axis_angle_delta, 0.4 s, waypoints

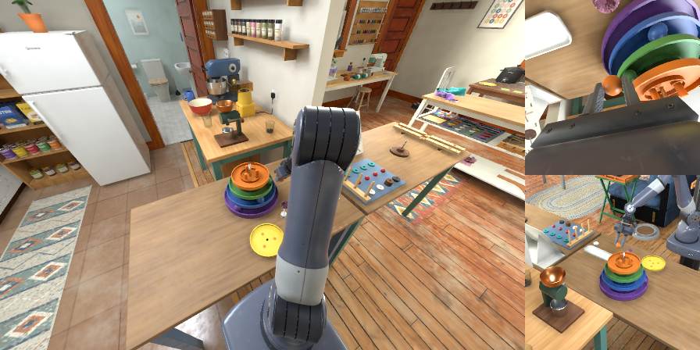R 496 -265 185, 50 -1 -87, 2 100 0, 34. Base. Head -30 42. Camera 13 111 749, 65 -37 -67, -49 -87 0

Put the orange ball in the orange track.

position: 2.9 8.8 2.5; rotation: 0.04 0.01 1.00 8.5; gripper: 3.0
base: 0.0 0.0 0.0
